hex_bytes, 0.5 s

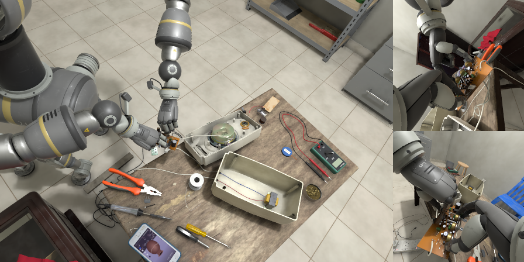R -53 719 398, 9 96 26, 94 0 -33, 59, tips 12 5 105, 21 77 105, 6 76 106, -8 36 48, -18 34 43. L -6 731 436, 23 92 -31, 23 26 94, 0, tips 12 -32 104, 14 -44 106, 5 -38 53, -8 -35 47, -18 -34 43. Camera 853, 11 85 52, 99 -12 0

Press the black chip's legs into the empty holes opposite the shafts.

80180080080080080074A8008008008008008008008008008008008008008008007FF8077E38268077F3FFF800800800800800800800800800800800800800800800
